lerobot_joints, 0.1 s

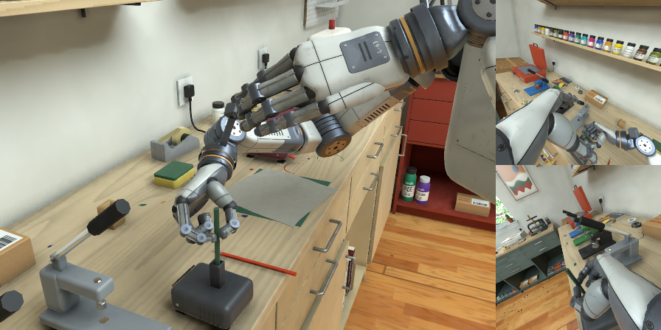R joints 35 26 -24 80 81 -57 20, 534 -42 1037, -16 83 -54, 98 18 -2, 0, tips 18 35 107, 19 54 108, 6 44 68, -10 41 61, -21 40 55. L joints 57 28 -24 124 49 -91 82, 467 28 1264, 20 -73 -66, -98 -18 -10, 96, tips 15 12 123, 21 -106 124, 4 -106 125, -13 -107 122, -28 -104 102. Torso joints 674. Camera 683 493 1407, -31 -86 -40, -94 34 0
{"right_j1.pos": 35.0, "right_j2.pos": 26.1, "right_j3.pos": -24.5, "right_j4.pos": 80.3, "right_j5.pos": 80.9, "right_j6.pos": -56.8, "right_j7.pos": 19.8, "right_grip.pos": 0, "right_thumb_x.pos": 18.3, "right_thumb_y.pos": 34.9, "right_thumb_z.pos": 106.9, "right_index_x.pos": 18.8, "right_index_y.pos": 53.6, "right_index_z.pos": 108.4, "right_middle_x.pos": 6.3, "right_middle_y.pos": 44.2, "right_middle_z.pos": 68.4, "right_ring_x.pos": -10.3, "right_ring_y.pos": 40.7, "right_ring_z.pos": 60.7, "right_little_x.pos": -21.4, "right_little_y.pos": 40.3, "right_little_z.pos": 55.1, "left_j1.pos": 57.4, "left_j2.pos": 27.9, "left_j3.pos": -24.4, "left_j4.pos": 124.4, "left_j5.pos": 48.5, "left_j6.pos": -91.2, "left_j7.pos": 81.8, "left_grip.pos": 100, "left_thumb_x.pos": 15.0, "left_thumb_y.pos": 12.0, "left_thumb_z.pos": 123.1, "left_index_x.pos": 21.1, "left_index_y.pos": -105.6, "left_index_z.pos": 124.2, "left_middle_x.pos": 4.0, "left_middle_y.pos": -106.2, "left_middle_z.pos": 125.3, "left_ring_x.pos": -12.6, "left_ring_y.pos": -106.9, "left_ring_z.pos": 121.5, "left_little_x.pos": -28.2, "left_little_y.pos": -104.4, "left_little_z.pos": 102.2, "t1.pos": 674.0}

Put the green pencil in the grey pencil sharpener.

{"right_j1.pos": 35.0, "right_j2.pos": 26.1, "right_j3.pos": -24.5, "right_j4.pos": 80.3, "right_j5.pos": 80.9, "right_j6.pos": -56.7, "right_j7.pos": 19.8, "right_grip.pos": 4, "right_thumb_x.pos": 18.3, "right_thumb_y.pos": 30.9, "right_thumb_z.pos": 106.8, "right_index_x.pos": 18.3, "right_index_y.pos": 57.7, "right_index_z.pos": 107.9, "right_middle_x.pos": 6.2, "right_middle_y.pos": 43.8, "right_middle_z.pos": 68.7, "right_ring_x.pos": -10.4, "right_ring_y.pos": 40.8, "right_ring_z.pos": 60.3, "right_little_x.pos": -21.1, "right_little_y.pos": 40.2, "right_little_z.pos": 55.3, "left_j1.pos": 57.4, "left_j2.pos": 27.9, "left_j3.pos": -24.4, "left_j4.pos": 124.4, "left_j5.pos": 48.5, "left_j6.pos": -91.2, "left_j7.pos": 81.8, "left_grip.pos": 100, "left_thumb_x.pos": 15.0, "left_thumb_y.pos": 12.0, "left_thumb_z.pos": 123.1, "left_index_x.pos": 21.1, "left_index_y.pos": -105.6, "left_index_z.pos": 124.2, "left_middle_x.pos": 4.0, "left_middle_y.pos": -106.2, "left_middle_z.pos": 125.3, "left_ring_x.pos": -12.6, "left_ring_y.pos": -106.9, "left_ring_z.pos": 121.5, "left_little_x.pos": -28.2, "left_little_y.pos": -104.4, "left_little_z.pos": 102.2, "t1.pos": 674.0}
